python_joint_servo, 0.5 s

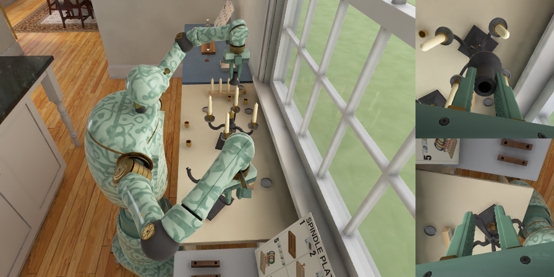R joints 138 65 -95 107 -125 148 54, 411 -340 338, 0 0 -100, -92 -38 0, 28. L joints 148 45 -112 82 -112 137 -102, 490 312 390, 0 0 -100, 100 9 0, 25. Torso joints 270. Base. Camera 308 -816 1023, 4 74 -68, 100 -5 0
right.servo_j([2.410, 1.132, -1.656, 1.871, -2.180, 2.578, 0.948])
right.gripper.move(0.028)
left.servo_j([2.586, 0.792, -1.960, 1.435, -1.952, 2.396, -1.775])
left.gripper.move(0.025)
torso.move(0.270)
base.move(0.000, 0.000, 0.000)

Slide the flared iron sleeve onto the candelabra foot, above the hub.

right.servo_j([2.407, 1.134, -1.655, 1.872, -2.180, 2.575, 0.950])
left.servo_j([2.495, 0.638, -1.729, 1.603, -1.827, 2.336, -1.520])
left.gripper.move(0.014)
